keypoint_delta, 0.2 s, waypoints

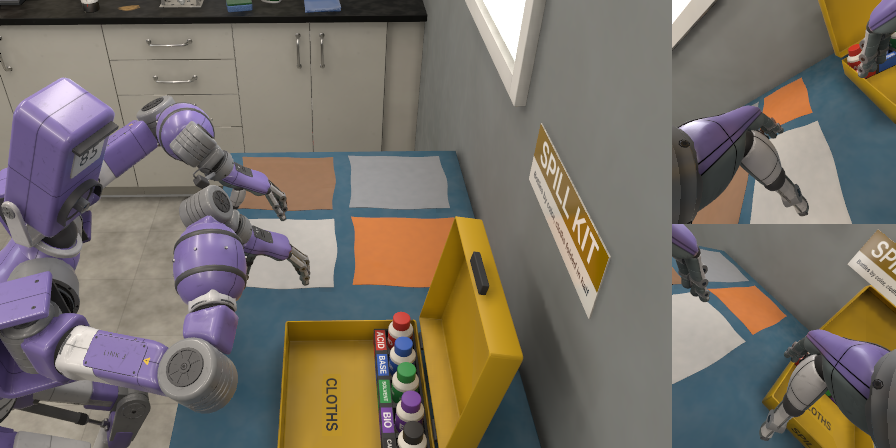R -127 876 944, 0 100 0, 97 0 26, 96, tips 15 -13 123, 22 105 124, 4 106 125, -12 106 122. L -177 876 1128, 0 100 0, -97 0 -26, 96, tips 15 12 123, 21 -106 124, 4 -106 125, -13 -107 122. Base. Camera 1838, 0 62 78, 100 0 0

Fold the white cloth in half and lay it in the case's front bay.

R499500501501500500502500500t500501500i500500500m500500500r500500500 L500500501499499500499499500 B509560471
